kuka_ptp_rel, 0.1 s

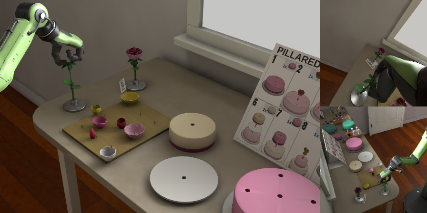R joints 9 9 117 -90 24, 509 -208 154, 3 10 -99, 94 -35 -1, 4, tips 18 32 107, 18 59 108, 6 43 68, -10 41 60. Torso joints 768. Base. Camera -314 -1122 734, 70 48 -52, 57 -82 0

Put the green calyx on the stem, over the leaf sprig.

PTP_REL {A1 -0.67, A2 -0.09, A3 -1.12, A4 1.79, A5 -0.15}
GRIP(1.1)
